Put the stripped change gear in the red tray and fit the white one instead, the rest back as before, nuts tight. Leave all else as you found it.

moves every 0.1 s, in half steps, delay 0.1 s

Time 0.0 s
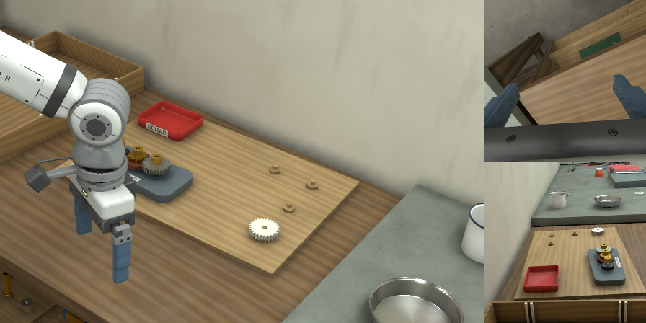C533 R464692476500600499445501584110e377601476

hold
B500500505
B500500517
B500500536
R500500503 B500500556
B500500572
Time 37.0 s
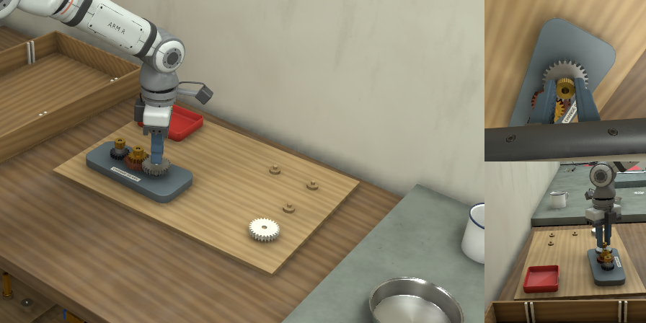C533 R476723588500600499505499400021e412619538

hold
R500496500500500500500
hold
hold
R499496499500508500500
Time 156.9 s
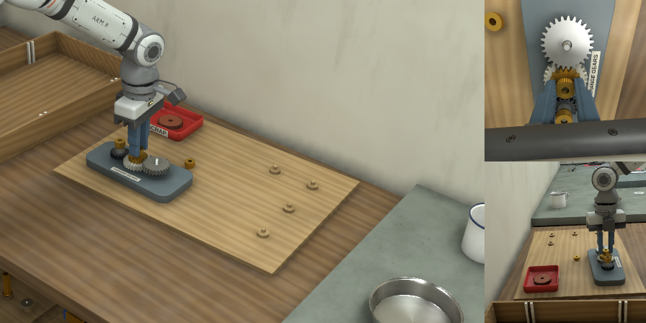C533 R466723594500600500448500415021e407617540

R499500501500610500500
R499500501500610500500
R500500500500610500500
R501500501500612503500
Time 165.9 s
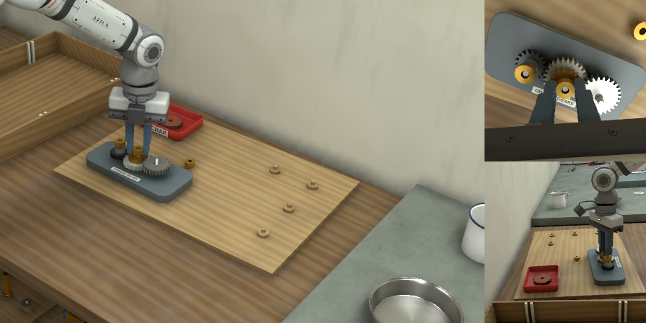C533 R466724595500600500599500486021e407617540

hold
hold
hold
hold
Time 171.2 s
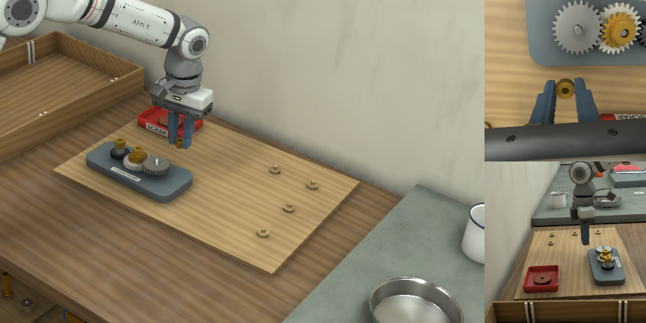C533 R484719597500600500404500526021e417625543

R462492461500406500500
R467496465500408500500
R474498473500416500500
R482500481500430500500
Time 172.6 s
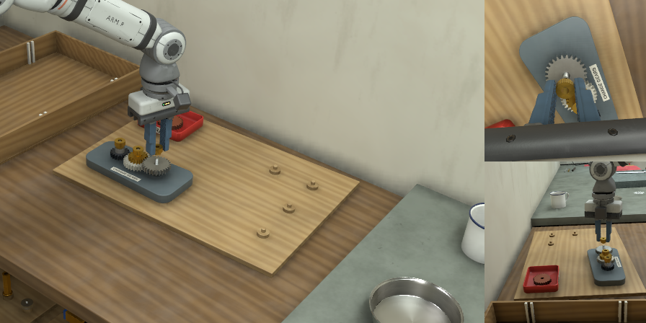C533 R476718588500600500421500438021e410617537

R500510500500438500500
R500512500500416500500
R500514500500404500500
R500512500501410499500
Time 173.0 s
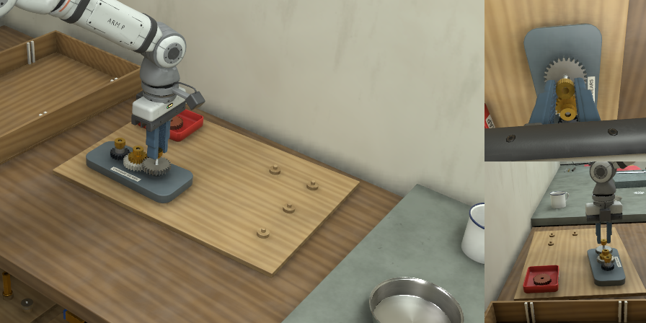C533 R476720588500600500455500411021e411618537

R500510500501426499500
R499506499500452500500
R499504499500474500500
hold
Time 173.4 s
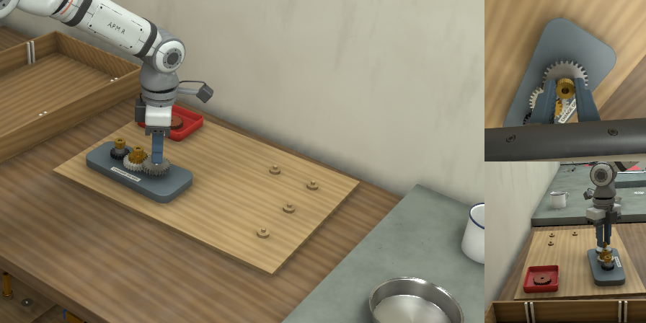C533 R476723588500600500508500400021e412619538

hold
hold
R499502499500534500500
R499502499499570501500
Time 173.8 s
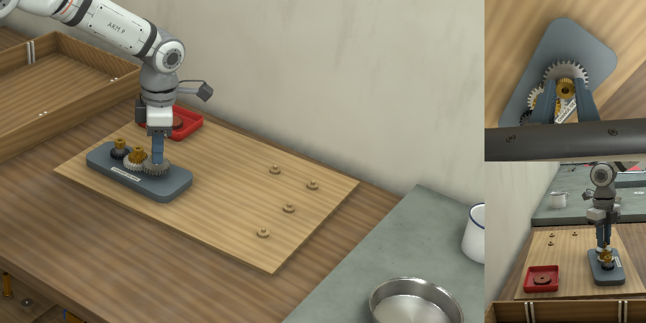C533 R476723588500600500512500401021e412618538

R499502499499594501500
R499502499500606500500
R499502499500612500500
R499502499500612503500
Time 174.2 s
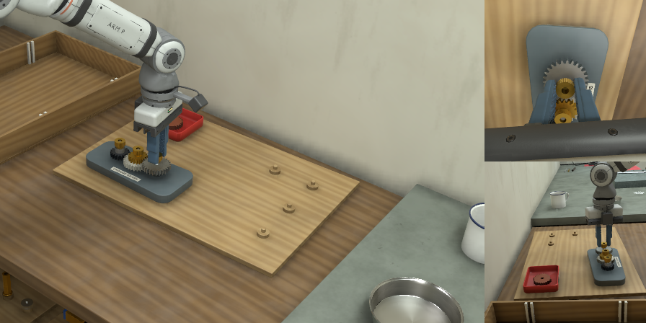C533 R476723588501600500450500413021e412618538

R499500499500612503500
R500500500499612501500
R500500500499610501500
R500500500500610500500
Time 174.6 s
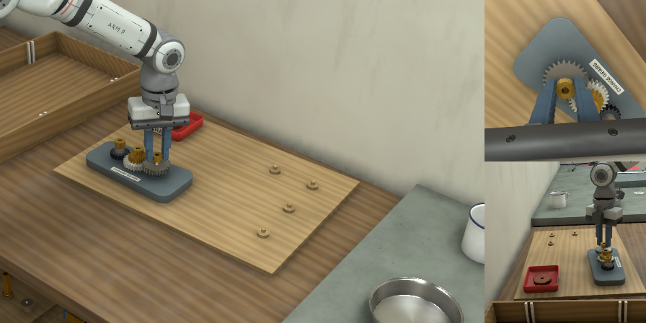C533 R476723588500600500402500479021e412618538

R500500500500612500500
R501500499499612501500
R501500499501610501500
R501500499500610500500
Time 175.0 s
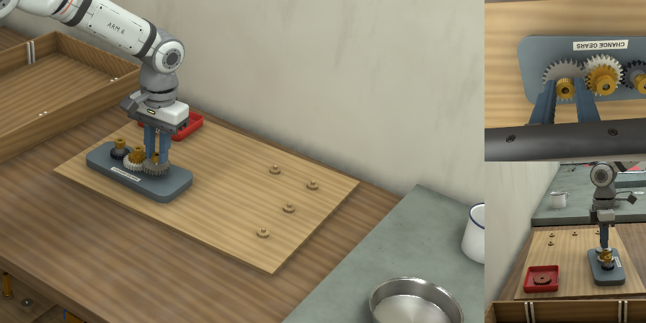C533 R475723588500600500425500566021e412618538

R501500499500612500500
R501500499500612500500
R501500499500610500500
R501500499500610500500
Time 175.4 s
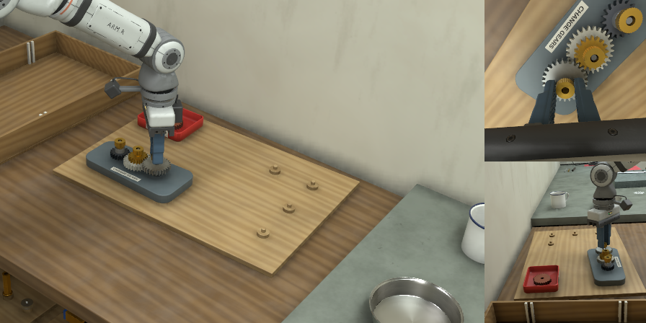C533 R475723588500600500498500600021e412618538

R501500499500612500500
R501500499500612500500
R501500499500610500500
R501500499501610501500
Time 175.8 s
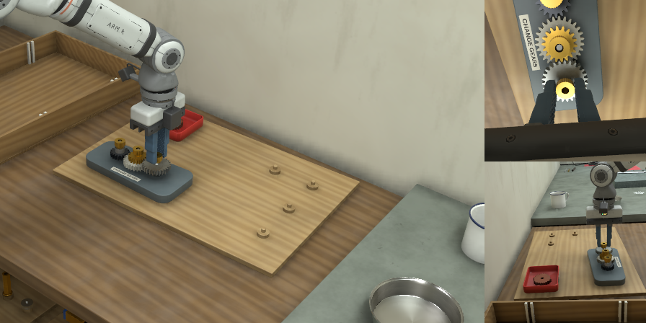C533 R475723588501600500565500576021e412618538

R500500497501610501500
R500500497499610501500
R500500497499600501500
R500500497499584501510
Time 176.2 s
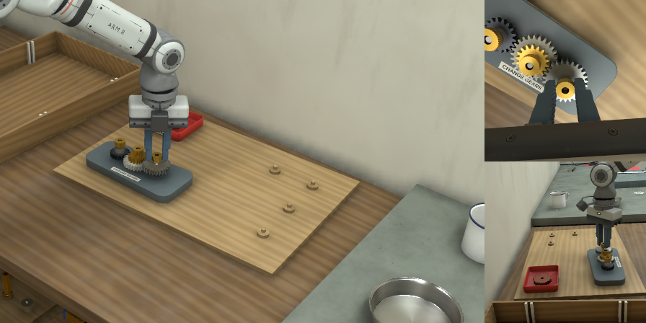C533 R476723588500600500600500503021e412619538

R500500497499550501506
hold
R501498499500502500500
R500498500
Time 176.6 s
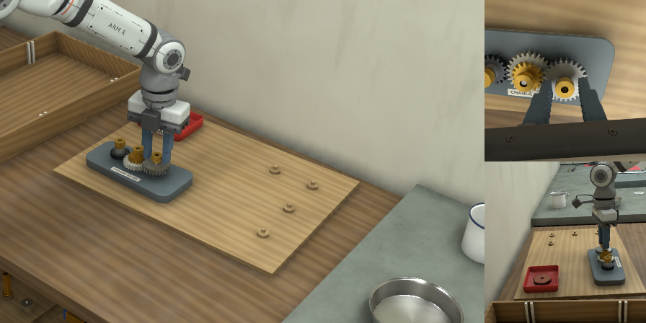C533 R476723588500600500593500464027e412619538

hold
hold
hold
R500500500500464500500
R500500500500428500500
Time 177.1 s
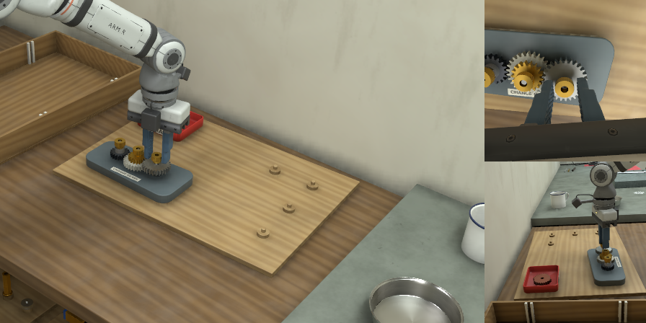C533 R476723588500600500594500467027e412619538

R500500500500406500500
R500500500500396500500
R500500500500390500500
R500500500501390499500
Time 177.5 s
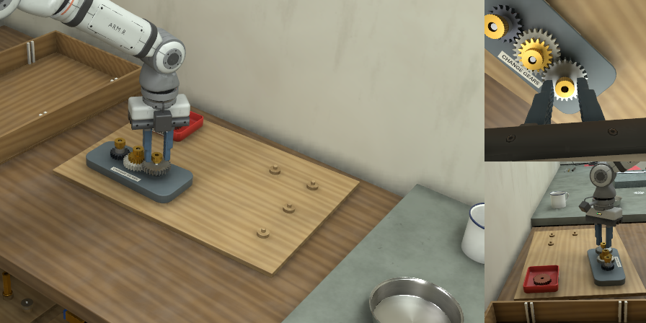C533 R476723588500600499593500538027e412619538

R500500500503390500500
R499498499500390500500
R500500500500388500500
R499500501500388500500
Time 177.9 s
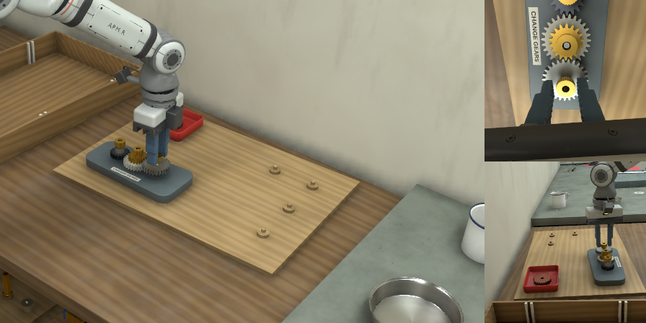C533 R476723588500600500535500594027e412619538

R500500500500390500500
R500498500500390500500
R500500500500390500500
R500500500500388500500
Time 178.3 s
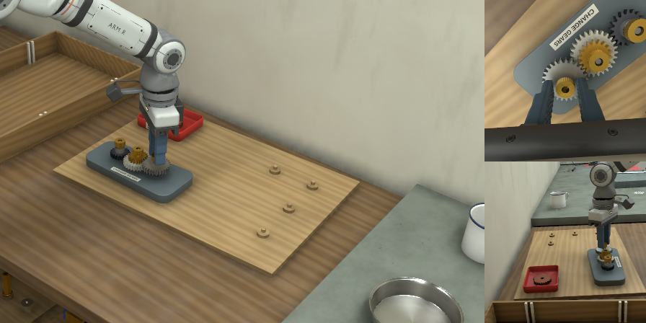C533 R476723588500600500454500589027e412619538

R500500500501388499500
R500498500501390499500
R499498499500390500500
R500500500500390500500
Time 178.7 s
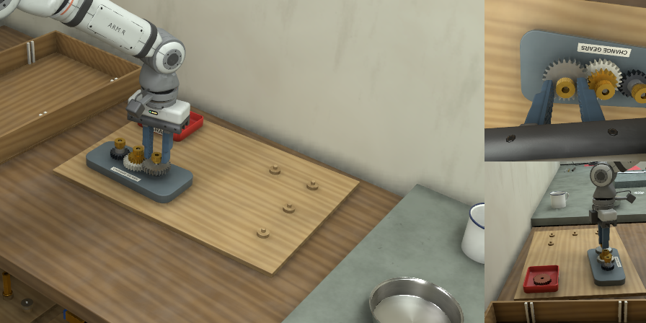C533 R476723588500600500403500526027e412619538

R500500500500390500500
R500500500501388499500
R500500500501388499500
R500500500500390500500
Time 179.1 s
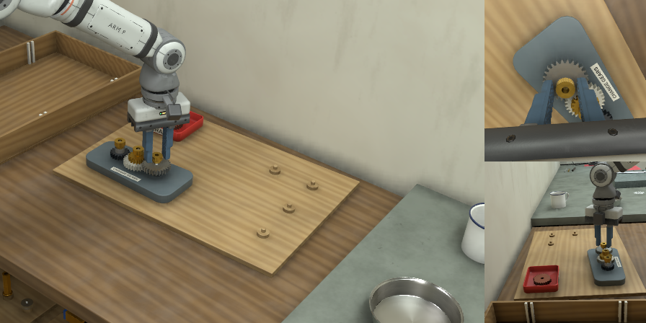C533 R476723588500600500422500437027e412619538

R500500500500390500500
R500500500501392499500
R499498499501400499500
R499498499500416500500
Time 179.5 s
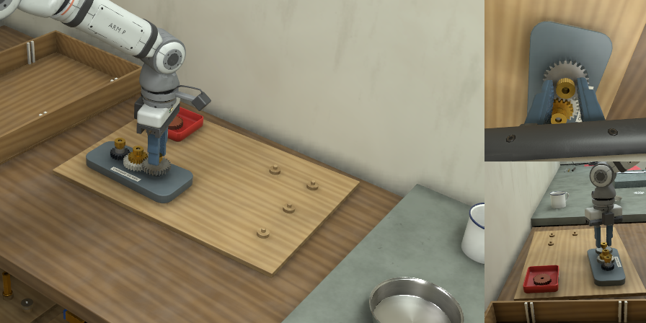C533 R476723588500600500481500402027e412619538

R500500500500450500500
R500500500500482500500
R500500500
R500500500500500500483
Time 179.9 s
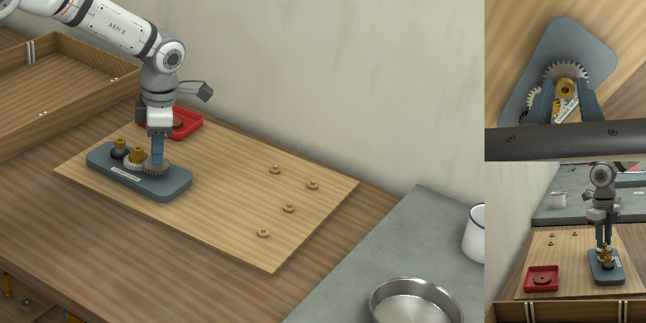C533 R475723588500600500513500401027e412619538

hold
hold
hold
R500498500500506500500
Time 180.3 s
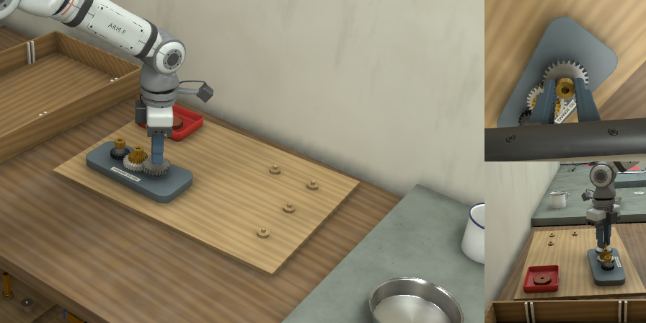C533 R476723588500600500513500401021e412619538

R500498500500536500500
R500498500500570500500
R500498500500592500500
R500498500500604500500
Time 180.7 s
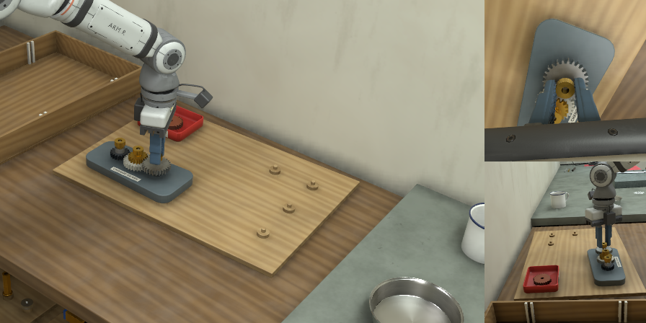C533 R476723588500600500468500405021e412619538

R500498500500610500500
R500498500500610500500
R500498500500610500500
R500498500499612501500
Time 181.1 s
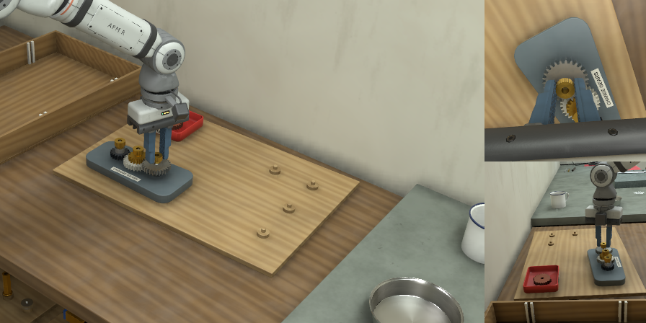C533 R476723588500600500414500450021e412619538

R500498500499612501500
R500498500500610500500
R500498500500610500500
R500498500500610500500
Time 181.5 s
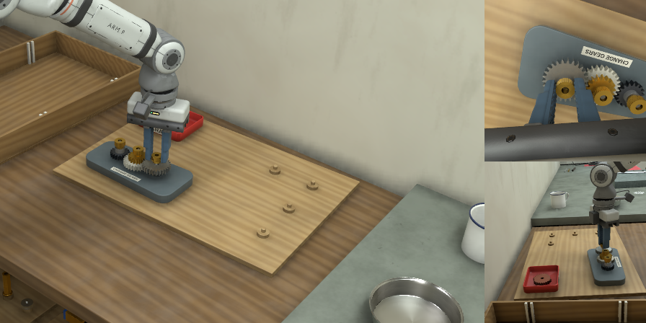C533 R475723588500600500405500530021e412619538

R500498500500612500500
R500500500501612501500
R500500500501610501500
R500500500499610501500
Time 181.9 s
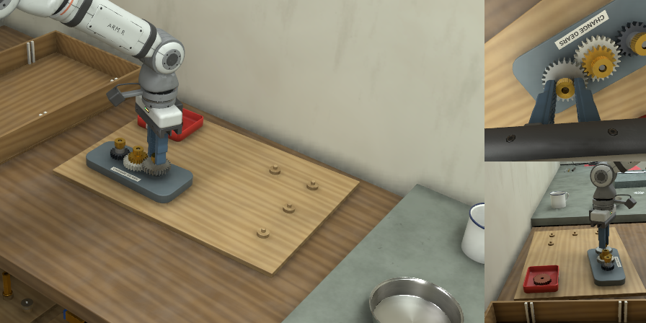C533 R475723588500600500458500591021e412619538

R500498500499612501500
R500498500500612500500
R500498500500610500500
R500498500500610500500
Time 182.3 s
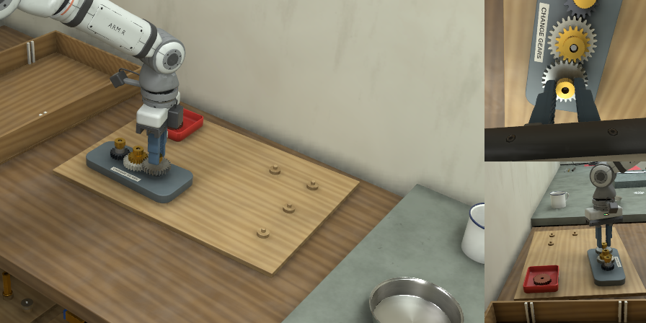C533 R475723588500600500539500592021e412619538

R500498500500610500500
R500498500500610500500
R500500500500612500500
R500500500500610500500
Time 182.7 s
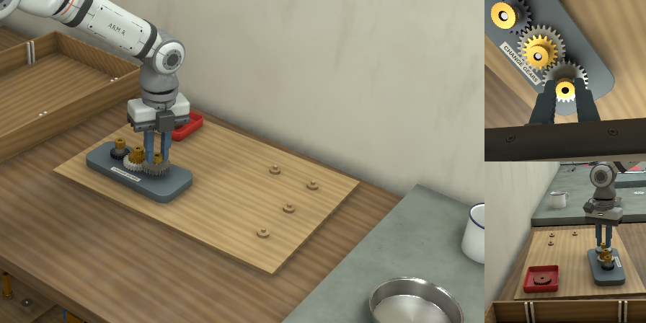C533 R475723588500600500594500534021e412619538

R500498500500600500500
R500498500500584500510
R500498500500550500506
hold
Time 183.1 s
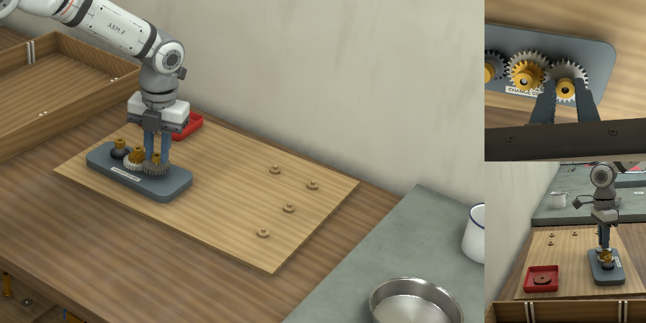C533 R476723588500600500594500467021e412619538

hold
hold
hold
R499500499500466500500
R499500499500428500500
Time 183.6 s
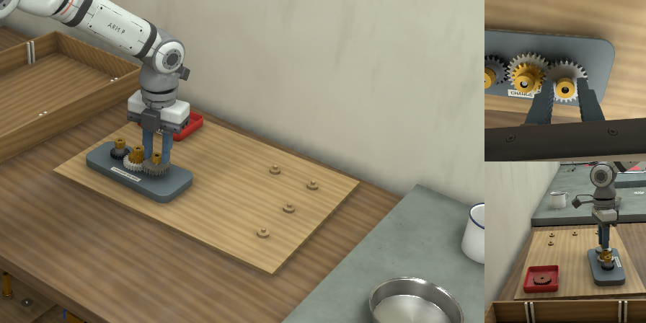C533 R476723588500600500595500467027e412619538

R500500500500406500500
R500500500500396500500
R500500500500390500500
R500500500500390500500
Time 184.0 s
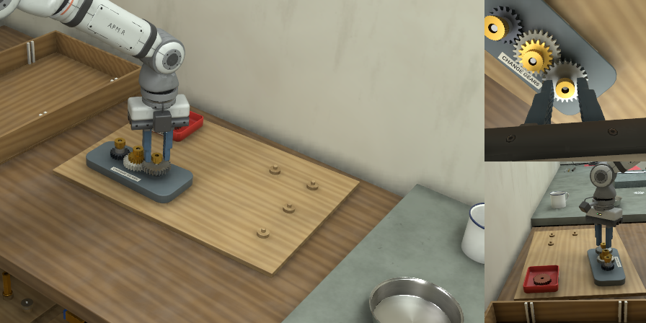C533 R475723588500600500593500538027e412619538

R500500500500390500500
R500500500500388500500
R500500500500388500500
R500500500500390500500
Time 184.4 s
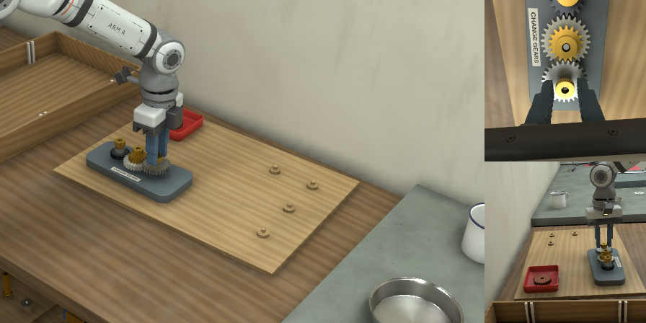C533 R476723588500600500534500594027e412619538

R500500500500390500500
R500498500500390500500
R500498500500390500500
R500500500500388500500
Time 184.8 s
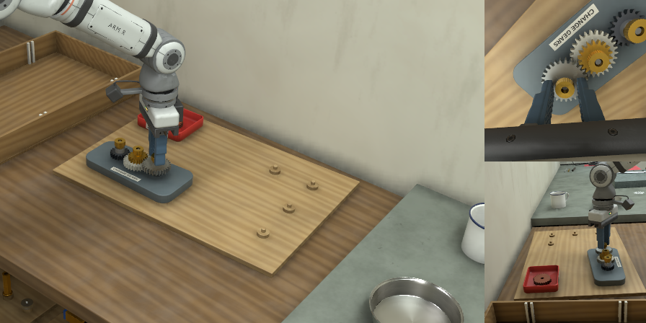C533 R476723588500600500445500584027e412619538

R500500500500388500500
R500500500501390499500
R500498500503390500500
R500498497500390500500
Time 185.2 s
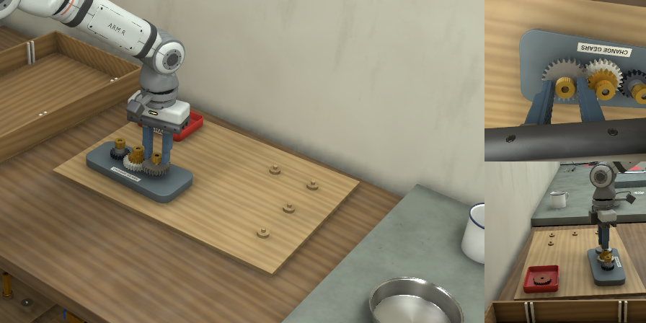C533 R476723588500600500403500526027e412619538

R500500497500390500500
R500500500500388500500
R500500500500388500500
R500500500501390499500
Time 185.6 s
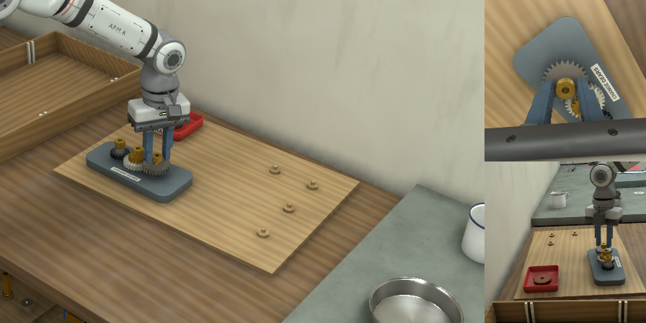C533 R476723588500600500416500446027e412619538

R500500500501390499500
R500498500500390500500
R500500500500400500500
R500500500501416499500
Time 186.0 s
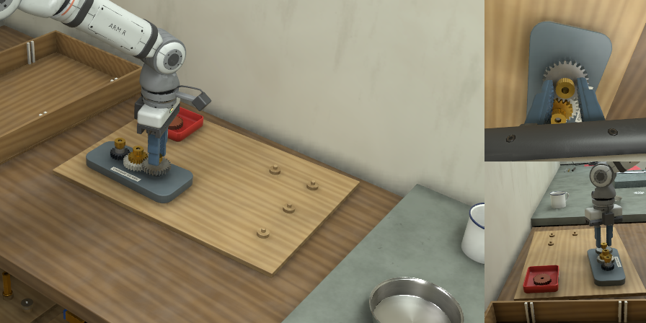C533 R476723588500600500482500402027e412619538

R499498499501450499500
hold
R500500500
R500500500500500500483
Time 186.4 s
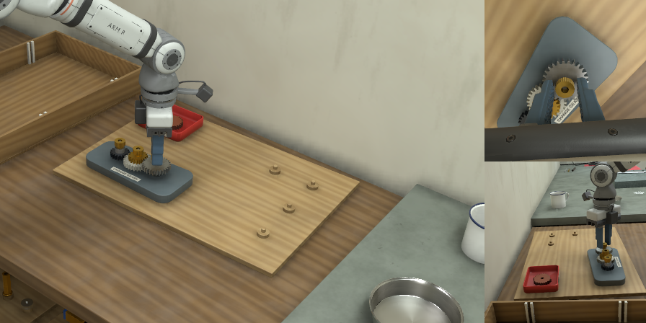C533 R476723588500600500512500401027e412619538

R500500500
hold
hold
R500500500500506500500
